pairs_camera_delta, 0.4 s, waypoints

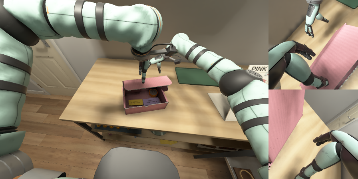R 115 -116 576, -5 62 78, -100 -9 1, 81, tips 12 -11 103, 18 89 104, 4 89 105. L 37 -58 390, 2 81 58, -2 58 -81, 60, tips 13 -3 104, 18 -75 106, 3 -76 106. Base. Head 6 44. Camera 509, -1 -63 -78

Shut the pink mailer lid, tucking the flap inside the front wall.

R: position x=-2 y=+0 z=+1 rotation rx=+0.1 ry=+0.2 rz=+0.1 thumb thumb_x=+0 thumb_y=+0 thumb_z=+1 index index_x=+0 index_y=+0 index_z=+0 middle middle_x=+0 middle_y=+1 middle_z=+0 | L: position x=-1 y=+0 z=+1 grip=+1 thumb thumb_x=+0 thumb_y=+0 thumb_z=+0 index index_x=-1 index_y=+1 index_z=+0 middle middle_x=+0 middle_y=-1 middle_z=+0 | base forward=+0 left=+0 turn_left=+0.0
